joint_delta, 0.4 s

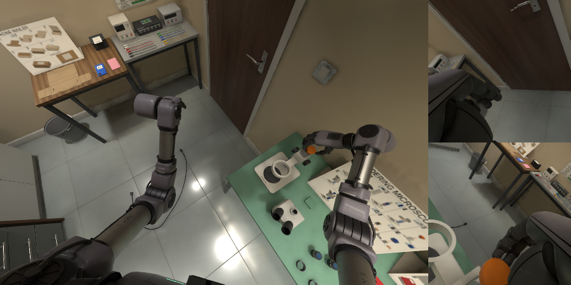R joints 37 26 73 58 -99 -67, 572 -374 276, 0 0 -100, 36 93 0, 44, tips 15 17 124, 23 76 125, 5 77 125, -13 77 122, -34 78 109. L joints 26 -2 108 -2 -96 -1, 565 262 351, 0 0 -100, -100 0 0, 96, tips 15 12 123, 26 -105 124, 5 -106 125, -16 -106 122, -40 -102 103. Torso joints 611. Base. Head 13 65. Camera 219 14 922, 40 9 -91, 23 -97 0

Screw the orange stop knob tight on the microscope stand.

R500500500500500501479t500514498i499491499m500496500r500492500l502492500 B500500500
